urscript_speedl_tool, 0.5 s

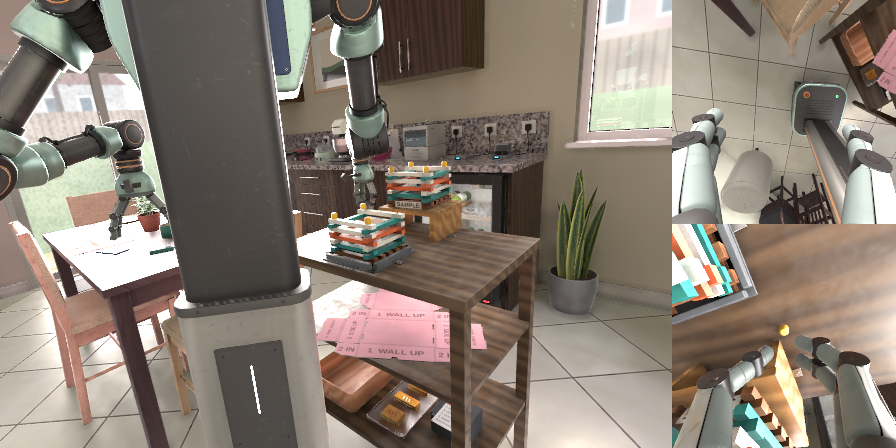R 87 274 1249, 8 100 -1, -50 4 86, 23, tips 0 -20 146, 12 19 147, -12 20 146. L -505 204 888, 0 100 0, 99 0 10, 126, tips 0 75 145, 12 -74 147, -12 -74 147. Base. Camera 385, -2 26 97, 100 9 0

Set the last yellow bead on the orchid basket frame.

speedl(in_tool([-0.003, 0.006, 0.090, -0.06, 0.12, 0.01]), a=5) # right
rq_move(208) # right
set_thumb([0.000, 0.000, 0.000]) # right
set_index([0.000, 0.000, 0.000]) # right
set_middle([0.000, 0.000, 0.000]) # right
speedl(in_tool([0.000, 0.001, 0.000, 0.00, 0.00, 0.00]), a=5) # left
rq_move(0) # left
set_thumb([0.000, 0.000, 0.000]) # left
set_index([0.000, 0.000, 0.000]) # left
set_middle([0.000, 0.000, 0.000]) # left
set_base([0.000, 0.000, 0.000])
